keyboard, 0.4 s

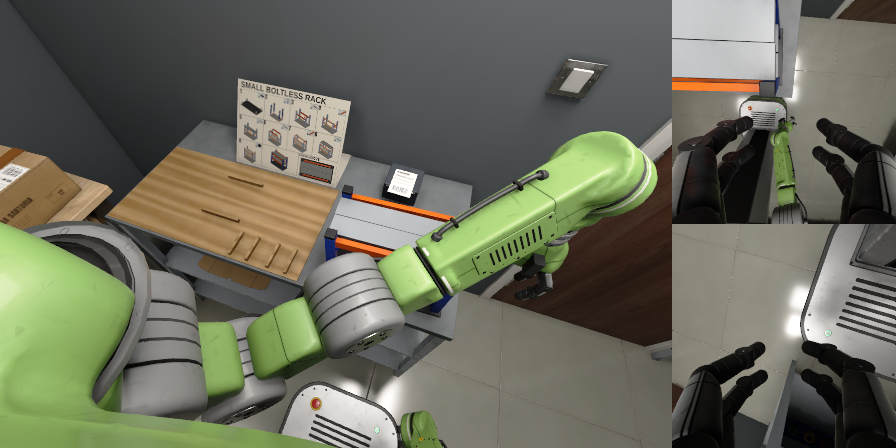R 249 1110 -29, 19 98 -8, -98 19 2, 40, tips 18 -28 147, 18 28 147, -18 28 147, -18 -28 147. L 285 482 219, 0 100 -3, 96 0 -30, 70, tips 18 44 146, 18 -42 147, -18 -43 146, -18 43 147. Base. Head 20 55. Camera 1626, 0 82 57, 100 0 0

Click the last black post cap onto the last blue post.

L> d15 r1 s32 z30 thumb 0 7 0 index 0 -8 0 middle 0 -7 0 ring 0 7 0
